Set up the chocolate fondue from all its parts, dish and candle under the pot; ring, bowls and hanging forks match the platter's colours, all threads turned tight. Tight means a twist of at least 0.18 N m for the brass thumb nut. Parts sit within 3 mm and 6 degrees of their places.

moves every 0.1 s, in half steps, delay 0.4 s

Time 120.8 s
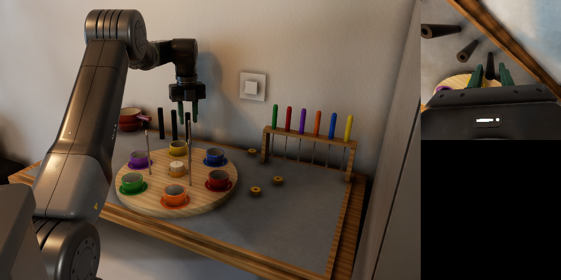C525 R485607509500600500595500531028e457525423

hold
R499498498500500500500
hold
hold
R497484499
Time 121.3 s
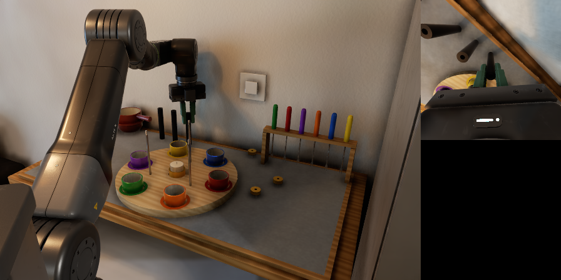C525 R485607509500600500595500531017e457525423

R497464499
R499436496
R500414494
R501408476
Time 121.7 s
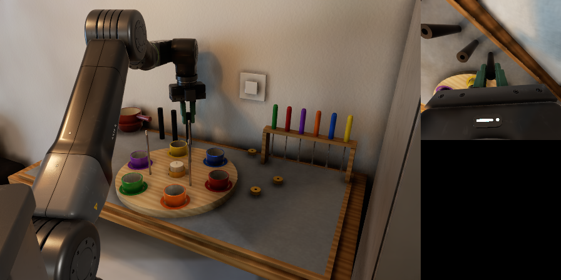C525 R485607509500600500595500531017e457525423

R501414454
R503422437
R502430424
R504440417
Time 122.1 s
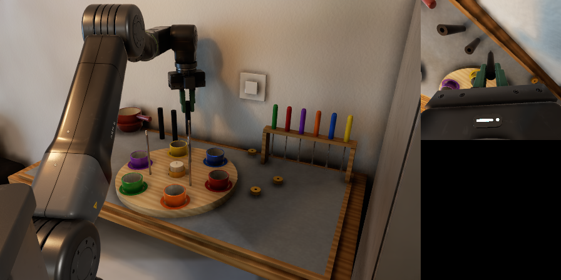C525 R485594509500600500595500531017e457522421

R504446412
R505452408
R506456405
R505462403
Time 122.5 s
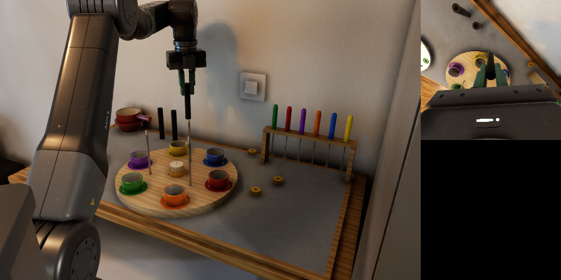C525 R486577496500600500595500531017e456508408

R505466403
R505468403
R504470402
R506476399
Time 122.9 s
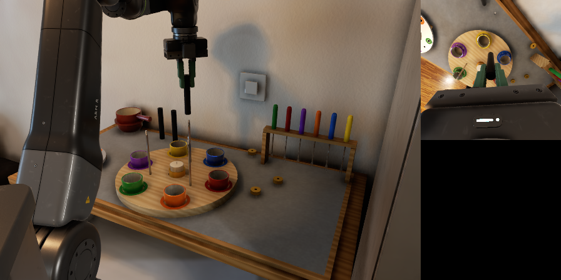C525 R488566476500600500595500531017e455495390

R506486401
R504506417
R503524437
R501532465
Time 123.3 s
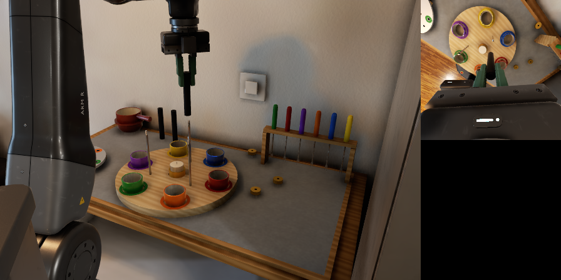C525 R489560455500600500595500531017e453486370

R499532487
R499518498
R500504500
hold
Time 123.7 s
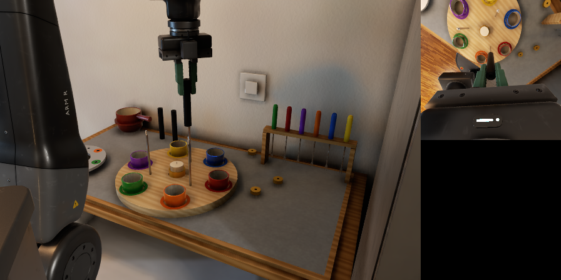C525 R490561436500600500595500531017e450483355

hold
R499506498
R499514496
R499518496
R499516498
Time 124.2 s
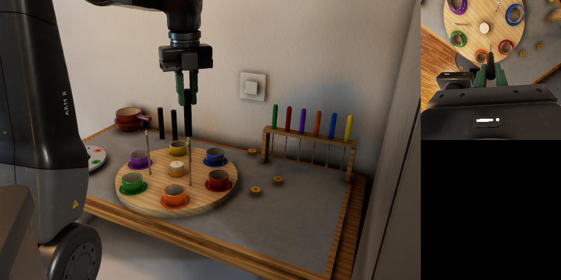C525 R491565435500600500595500531017e450483355

R500514500
R499516498
R497516499
R497512499
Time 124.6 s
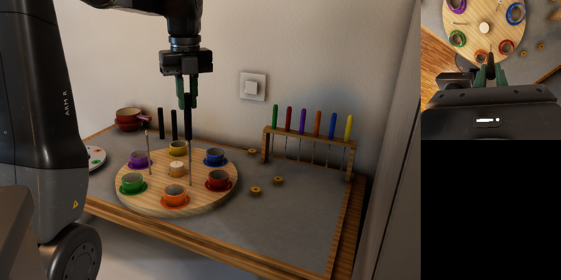C525 R491568435500600500595500531017e451483356

hold
R500510500
hold
hold
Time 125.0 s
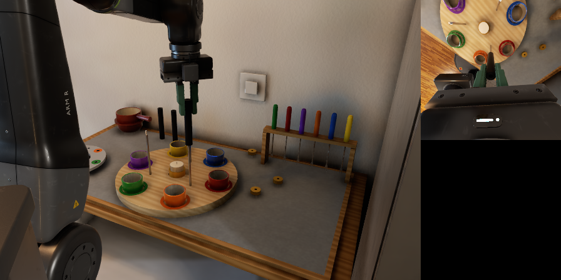C525 R491571435500600500595500531017e451483356

R498506501
R497502503
R496502501
R497500497
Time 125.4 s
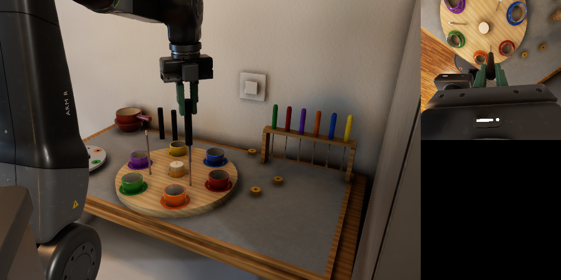C525 R491571435500600500595500531017e451483356

hold
R500498496
hold
R501498497
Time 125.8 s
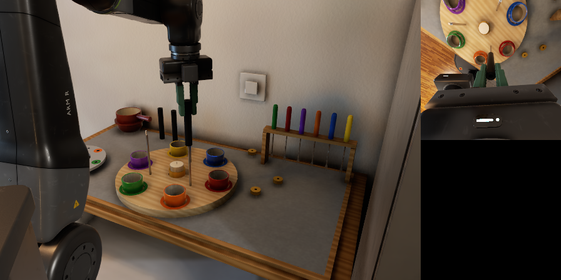C525 R490571435500600500595500531017e451483356

R502498499
R501500502
R499500503
R496500501
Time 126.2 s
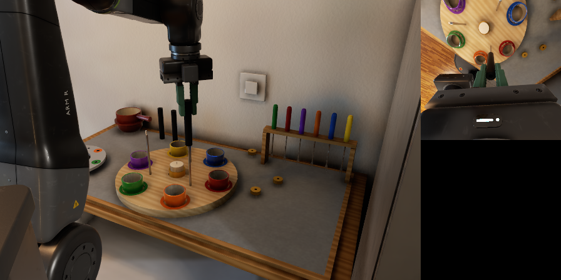C525 R491571435500600500595500531017e451483356

R497502499
R499506496
hold
hold
